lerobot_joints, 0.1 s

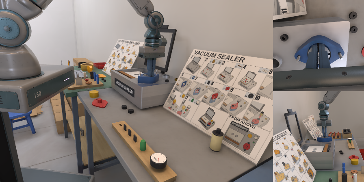R joints -32 37 -10 101 9 42 72, 535 217 154, 0 1 -100, -81 -58 -1, 3. Torso joints 499. Camera 560 -583 337, -10 94 -32, 99 12 3
{"j1.pos": -31.9, "j2.pos": 37.2, "j3.pos": -9.9, "j4.pos": 101.1, "j5.pos": 9.3, "j6.pos": 42.2, "j7.pos": 71.6, "grip.pos": 3, "t1.pos": 499.2}

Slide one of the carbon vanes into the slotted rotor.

{"j1.pos": -31.9, "j2.pos": 37.2, "j3.pos": -9.9, "j4.pos": 101.0, "j5.pos": 9.2, "j6.pos": 42.2, "j7.pos": 71.6, "grip.pos": 13, "t1.pos": 499.2}
